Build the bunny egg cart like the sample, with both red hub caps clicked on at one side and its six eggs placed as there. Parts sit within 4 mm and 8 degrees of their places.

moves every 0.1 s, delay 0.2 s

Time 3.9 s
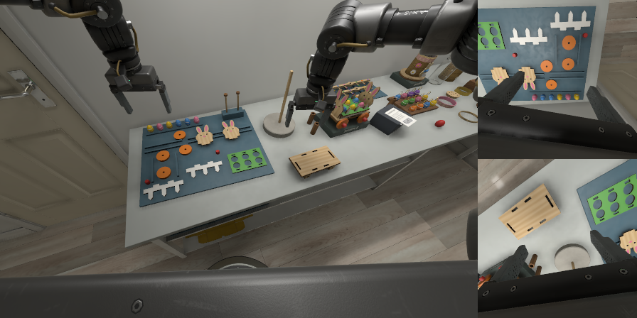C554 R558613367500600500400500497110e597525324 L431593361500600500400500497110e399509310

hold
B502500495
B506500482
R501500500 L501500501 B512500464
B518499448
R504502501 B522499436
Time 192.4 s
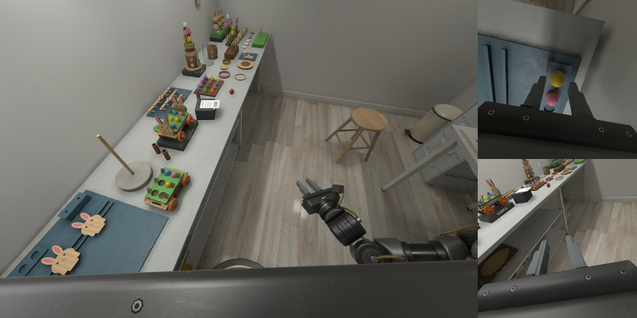C554 R562654334472534590595500530030e638608265 L297680221500600500405500530040e341562231

hold
hold
hold
hold
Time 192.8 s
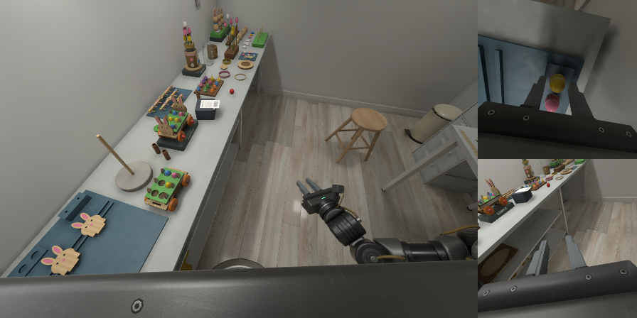C554 R562654334472534590595500530030e638608265 L297683221500600500405500530040e341566233

hold
hold
L500499500
L500499500
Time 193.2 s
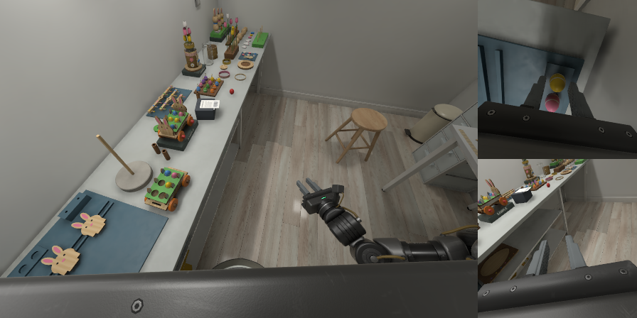C554 R562654334472534590595500530030e638608265 L297683221500600500405500530040e341566233

hold
hold
L500500500500500500475
hold
hold
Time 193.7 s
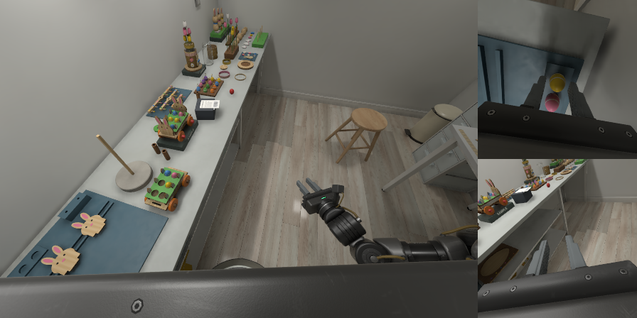C554 R562654334472534590595500530030e638608265 L297683221500600500405500530040e341566233

hold
hold
hold
L500499500
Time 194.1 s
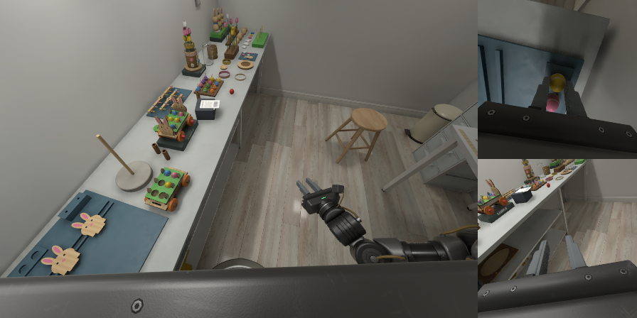C554 R562654334472534590595500530030e638608265 L297683221500600500405500530026e341566233

L500486501
Re500500501 L502469502e498458472
L515460512501503500500e501448464
L528461527500509500500e504449470
L541472542500514499500
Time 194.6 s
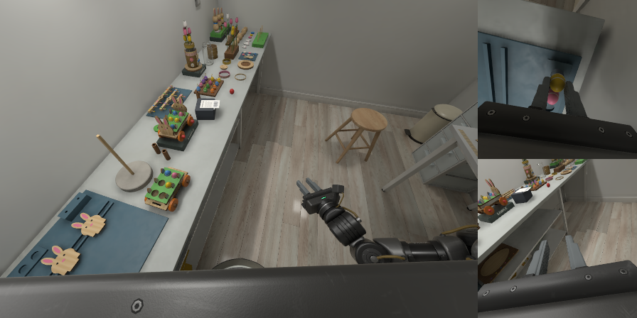C554 R562654334472534590595500530030e638608265 L299674222499600500405499531026e341554225

L547485548499517499500
L549493551499517499500
L549496550500517499500
L549496549500517499500
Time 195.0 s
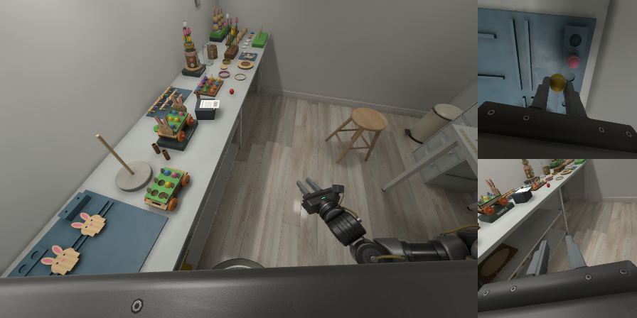C554 R562654334472534590595500530030e638608265 L315666239499600499413500550026e342542220

L550495548500517500500
L550495550500517500500
L550495551500517500500
L550496551500517499500
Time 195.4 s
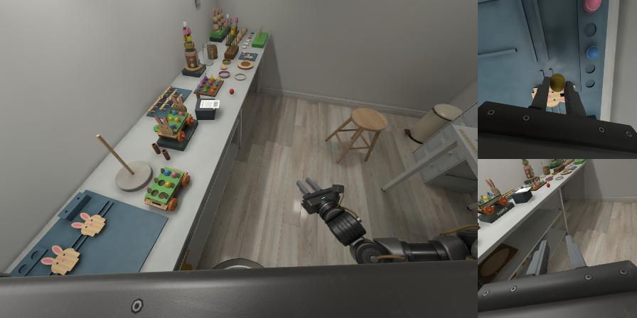C554 R562654335472534590595500530030e638608265 L334664258499600499427500568026e342543224

L550496550500517499500
L550495549500516499500
L549495549500516500500
L549495550500517500500
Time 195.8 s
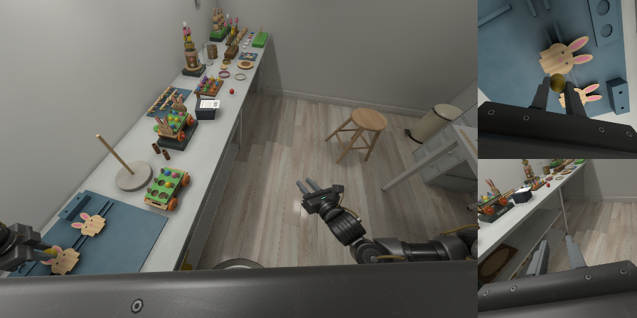C554 R562654334472534590595500530030e638608265 L353662278500600500444500583026e341553233

L549496550500517500500e507535549
L549495549500517500500e511531554
L550495550500517500500e516527560
L551495549500517500500e520517564
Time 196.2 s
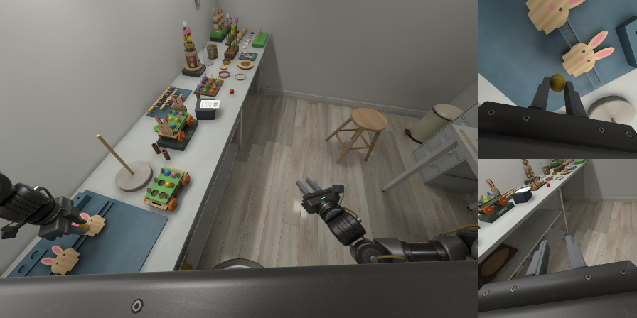C554 R562654334472534590595500530030e638608265 L372660297500600500464500593026e343566251

L551495550500516500500e525506568
L550495549500516500500e529494569
L550495550500517500500e534486569
L549494549500517500500e539478567
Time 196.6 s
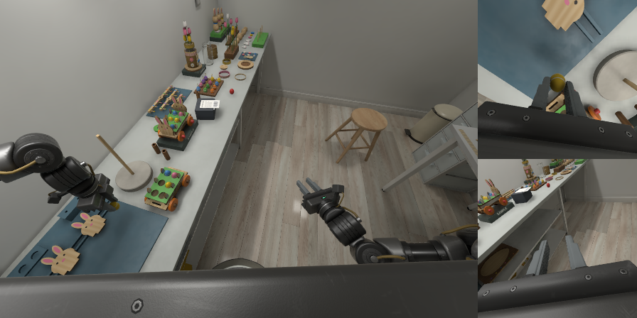C554 R562654334472534590595500530030e638608265 L392658316500600500486500599026e352570277

L548494549500517500500e543482561
L545500546500516500500
L541508540500514500500
L528519527501509500500
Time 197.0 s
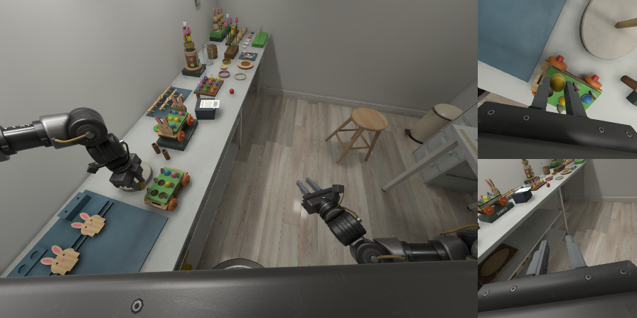C554 R562654334472534590595500530030e638608265 L410657335500600499508501600025e367564300

L513527513
L502524502501501500500
L499513499
hold
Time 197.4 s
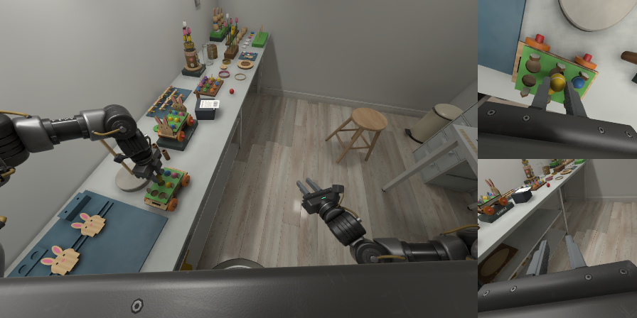C554 R562654334472534590595500530030e638608265 L417665342499600499517501599025e376569307

hold
hold
hold
L500506499
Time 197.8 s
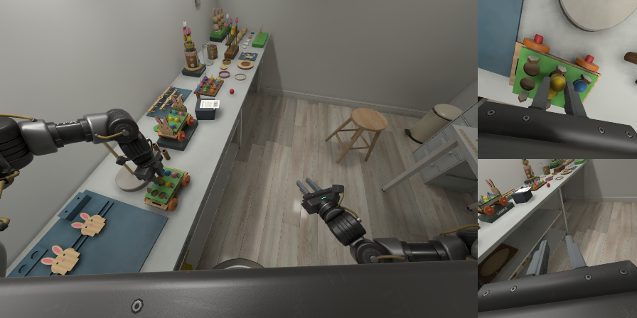C554 R562654334472534590595500530030e638608265 L417666342499600500517500599026e376570307

L500512498
L500516498
L500514499
L500509500
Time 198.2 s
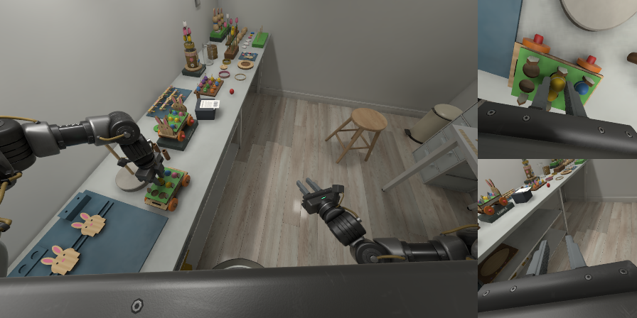C554 R562654334472534590595500530030e638608265 L417670342499600500517500599025e377572307

hold
hold
hold
hold
hold
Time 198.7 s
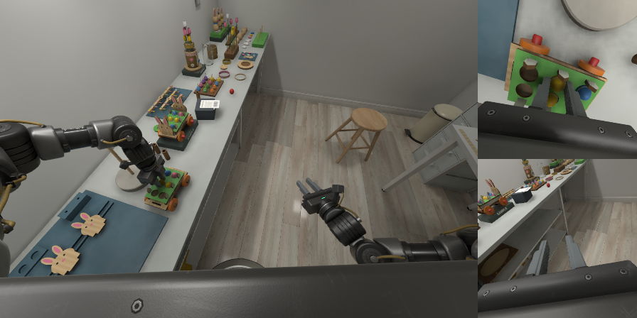C554 R562654334472534590595500530030e638608265 L417672342499600500517500599025e378573307

L501500499
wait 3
L500500500500500500514
hold
hold
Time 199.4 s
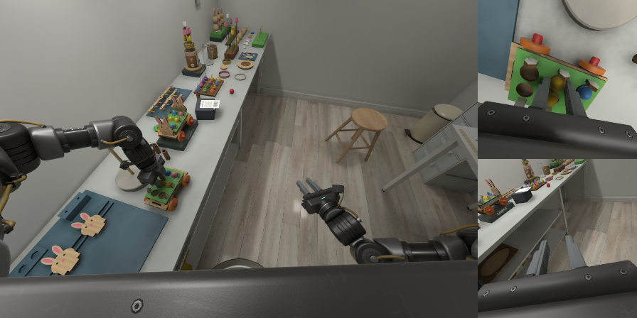C554 R562654334472534590595500530030e638608265 L418672341499600500517500599025e378574307

hold
L500497500
L499482499
L495468496500497500500
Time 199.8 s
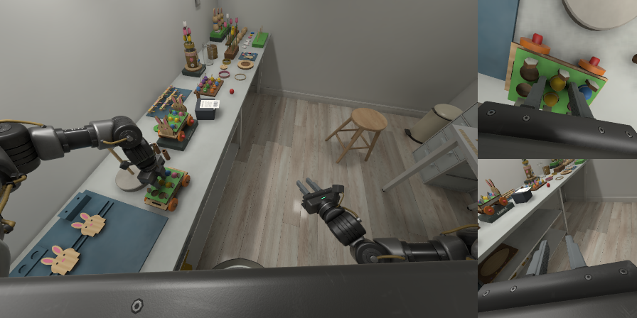C554 R562654334472534590595500530030e638608265 L418672341499600500517500599039e378573307

L480468484500485500500e475480483
L463480470500472500500e463487468
L449493460500463500500e455494454
L444501456500460499500e455496447
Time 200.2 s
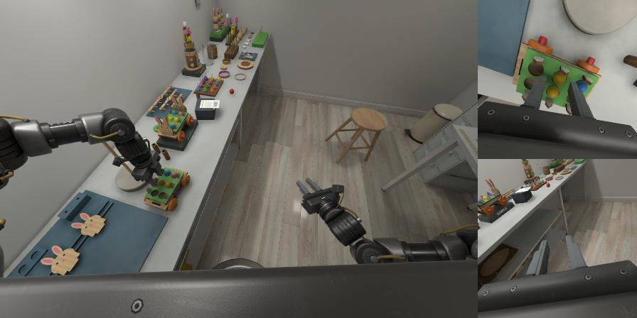C554 R561654334472534590595500530030e638608265 L413662338499600500505500600039e369567301

L443505455499459499500
L445505455499459500500
L446504456500460500500
L445505455500460500500
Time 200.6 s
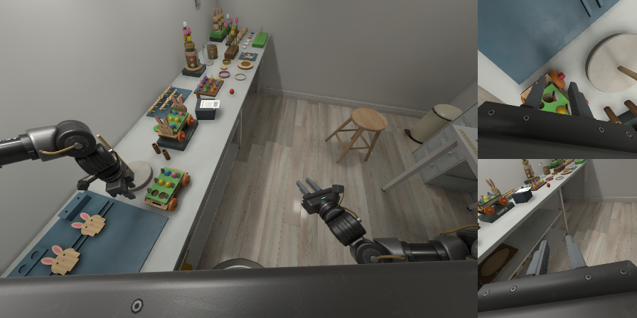C554 R562654334472534590595500530030e638608265 L392662321500600500453500588039e353566280

L444505455500459500500
L444505456500459500500
L445505456500459500500
L445505456500459500500
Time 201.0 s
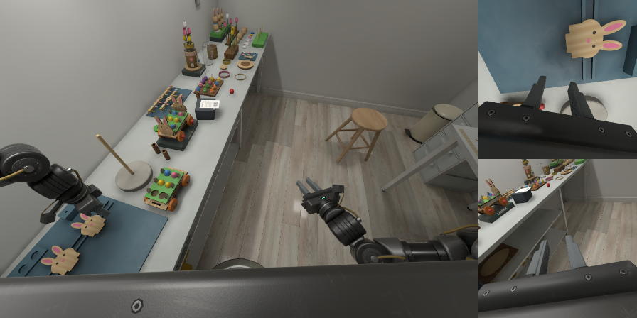C554 R562654334472534590595500530030e638608265 L371664304500600500414500551039e344563257

L445504456500460500500
L444504455500460500500
L444505455500460500500
L444505456500459501500
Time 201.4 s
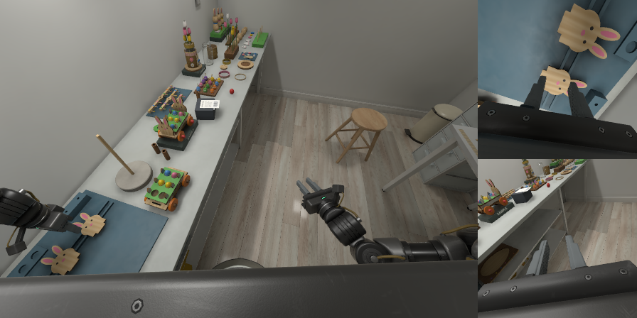C554 R562654334472534590595500530030e638608265 L350666287501600500400501499039e341558238

L445505457500459501500
Re500500499 L445505456499459500500e501495479
L445505456500460500500
L448505458500462500500
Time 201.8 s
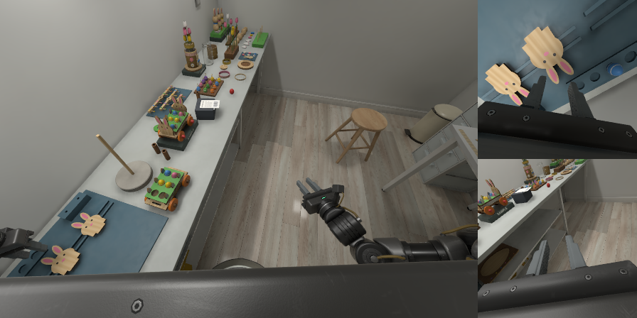C554 R562654334472534590595500530030e638608265 L328668270500600500415500447039e341554228

L458509465500469501500
L472513477500479501500
L486510490500490501500
L494504496500496500500
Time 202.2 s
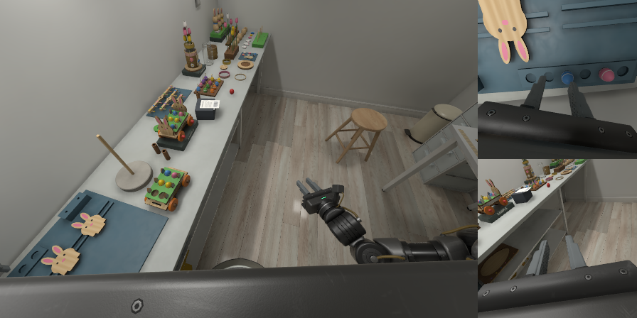C554 R562654335472534590595500530030e638608265 L310671255500600500449500414039e341555227

hold
L501500500
hold
L500506500
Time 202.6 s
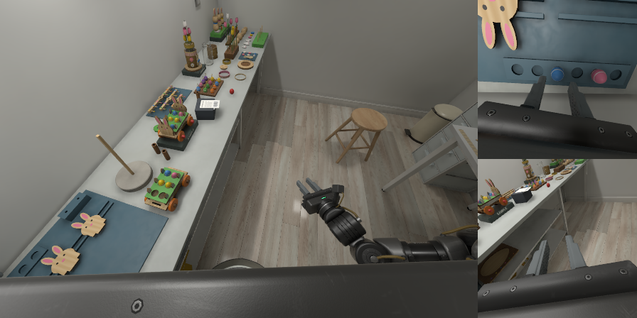C554 R562654334472534590595500530030e638608265 L307673253500600500454500411039e341556227

L500517501
L500525500
L500526500
L499518500
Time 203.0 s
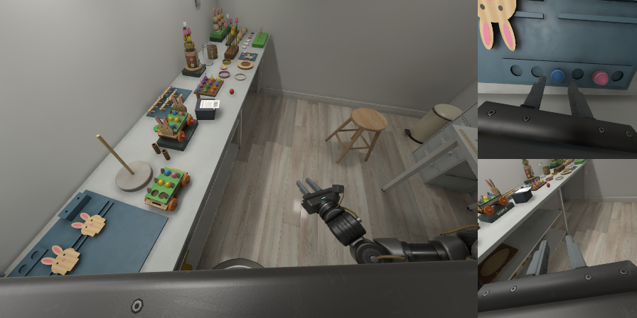C554 R562654334472534590595500530030e638608265 L307676253500600500454500411039e341558232

L500509500
hold
hold
hold
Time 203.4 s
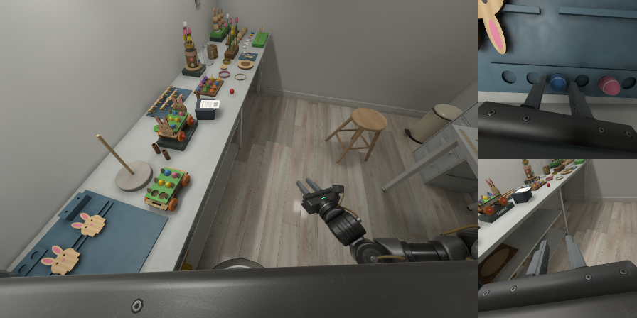C554 R562654334472534590595500530030e638608265 L307683253500600500454500411039e341561236

L500500500500500500475
hold
hold
hold
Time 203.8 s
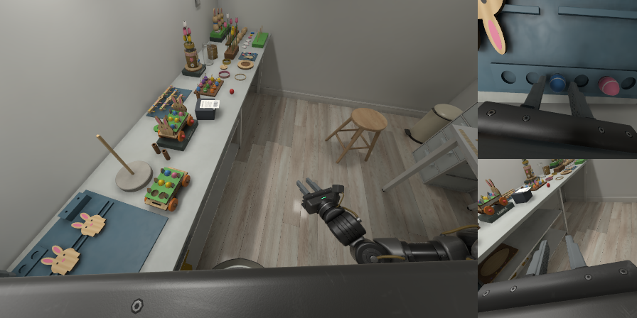C554 R562654334472534590595500530030e638608265 L307683253500600500454500411030e341561236

L501497501500501500500
L507484505500505500500
L515471510500511500500
L533471520500522500500
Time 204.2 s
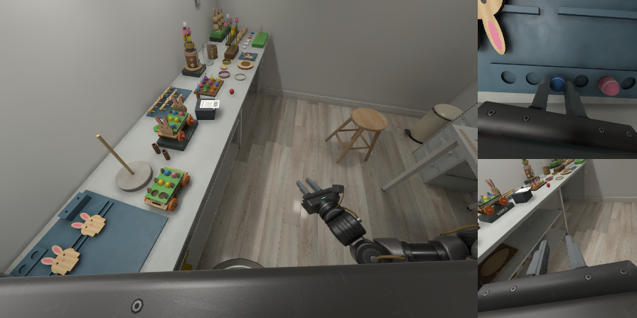C554 R562654334472534590595500530030e638608265 L308682253500600500453500412025e341560234

L549480530500533500500
L559488538499541500500
L560490540499543500500
L559491539500542499500
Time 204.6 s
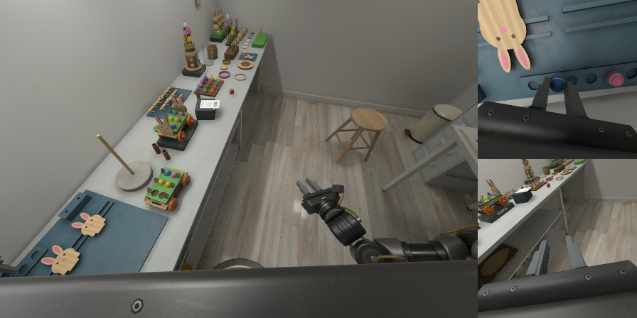C554 R562654335472534590595500530030e638608265 L321673262500600500427500431025e341555228

L560491538500542499500
L560490537500541499500
L560490537500541500500
L559490538500542500500
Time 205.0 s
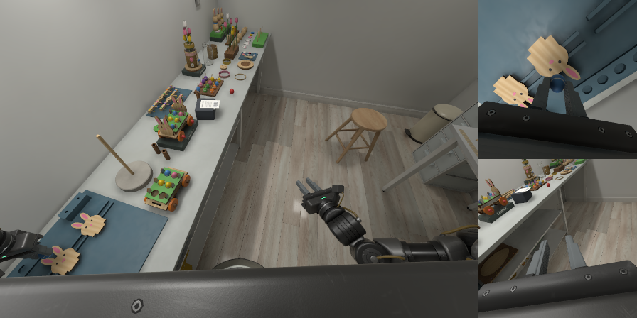C554 R562654334472534590595500530030e638608265 L344669277500600500402500482025e341557234

L559490538499542500500
L560490539499542499500
L560490538500541499500
L559490538500541500500e517511560
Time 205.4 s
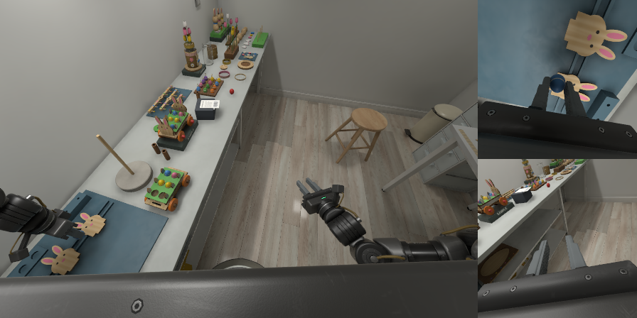C554 R562654334472534590595500530030e638608265 L367665292500600500407500537025e342562251

L560490537500541500500
L560489538500542500500
L559490537500541500500e533505564
L559490538500541500500e537494565
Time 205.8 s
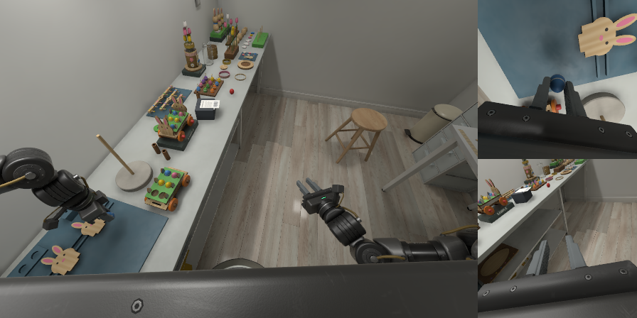C554 R562654334472534590595500530030e638608265 L390661306500600500441500581025e350566274

L558491537500541500500e543488564
L555497535500538500500e545487558
L547506530500533500500
L529519519500520499500
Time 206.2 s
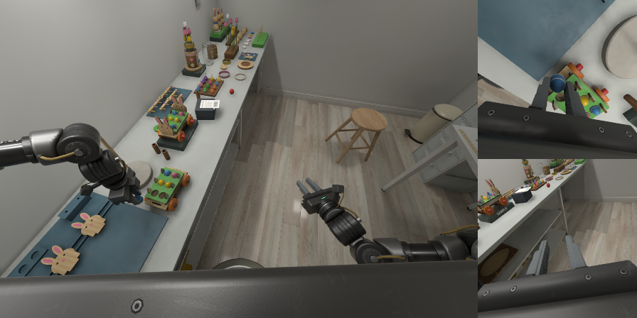C554 R562654334472534590595500530030e638608265 L413657321500600500493500600025e366564299

L513527508500509499500
L501522500
hold
hold
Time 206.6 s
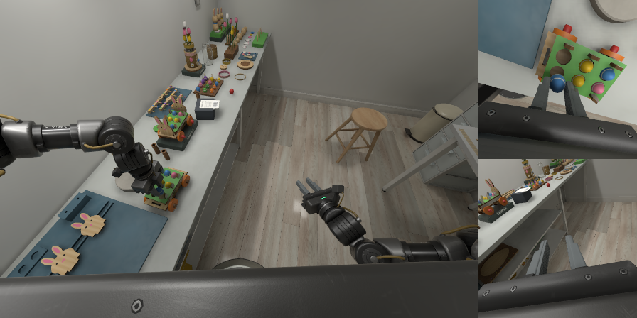C554 R561654334472534590595500530030e638608265 L423665327500600499517501599025e374568305

L500499499
hold
L499503499
L497510499
